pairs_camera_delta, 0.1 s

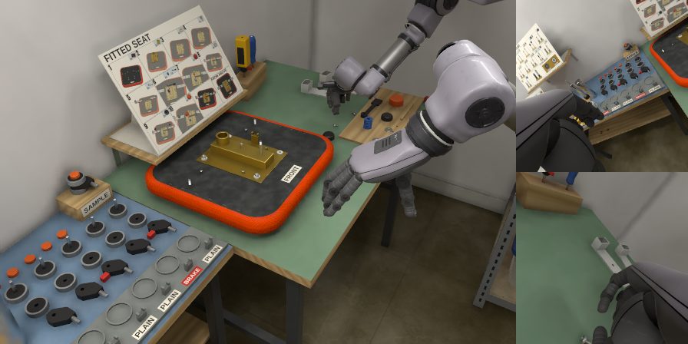R 250 -205 1595, 1 77 64, -2 -64 77, 7, tips 16 31 108, 22 62 110, 5 44 74, -11 40 66, -27 37 59. L 170 49 728, 1 84 55, 97 13 -21, 96, tips 15 12 123, 26 -105 124, 5 -106 125, -16 -106 122, -40 -102 103. Base. Camera 893, -3 -79 -62

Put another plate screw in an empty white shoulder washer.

R: position x=+21 y=+9 z=+15 rotation rx=+0.1 ry=+3.8 rz=+2.4 grip=+1 thumb thumb_x=+0 thumb_y=+0 thumb_z=+0 index index_x=+0 index_y=-1 index_z=+0 middle middle_x=+0 middle_y=+0 middle_z=+0 ring ring_x=+0 ring_y=+0 ring_z=+0 little little_x=+0 little_y=+0 little_z=-1 | L: position x=+0 y=+0 z=+0 thumb thumb_x=+0 thumb_y=+0 thumb_z=+0 index index_x=+0 index_y=+0 index_z=+0 middle middle_x=+0 middle_y=+0 middle_z=+0 little little_x=+0 little_y=+0 little_z=+0 | base forward=+0 left=+0 turn_left=+0.0
